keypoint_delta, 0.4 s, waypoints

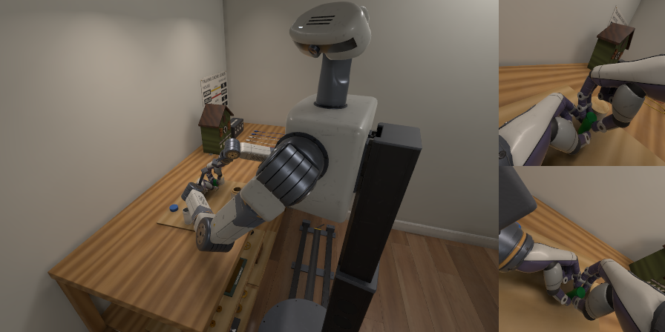R -177 650 991, 0 100 0, -84 0 54, 14, tips 16 32 124, 24 61 125, 5 61 125, -10 43 55, -22 42 50. L -183 682 988, 62 57 53, 65 0 -76, 7, tips 15 -31 124, 15 -62 125, 7 -45 62, -10 -43 56, -22 -42 51. Base. Camera 711, -1 50 87, 100 1 0

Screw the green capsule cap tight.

R500499501511500502488500497t499495500i501505500m502506500r501499500l501499501 L500500500495500506504501495t501494499i501507498m500500500r500500500l500500500 B500500500
